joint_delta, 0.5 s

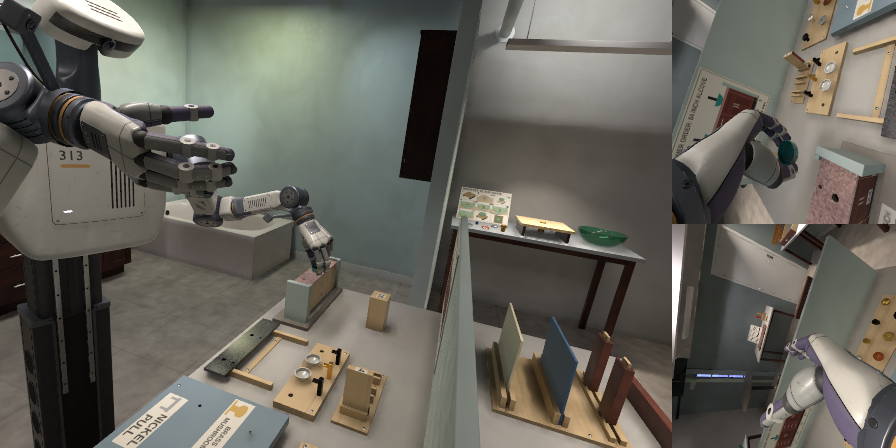R joints 53 18 -27 137 27 -89 146, 498 -18 566, 44 89 12, 83 -35 -43, 96, tips 15 -12 123, 21 106 124, 4 106 125, -13 107 122, -28 104 102. L joints -48 32 61 130 71 -69 -41, 275 514 196, 12 27 -95, -93 36 -1, 33, tips 15 -23 124, 24 -71 125, 6 -71 125, -10 -42 56, -22 -41 51. Torso joints 803. Base. Camera 878 -285 579, -55 80 -24, 80 59 11

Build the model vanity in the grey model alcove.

R501500500499500500500500 L484411569422632434240485t501485497i499508498m500507498r500500500l500500500 B500500500
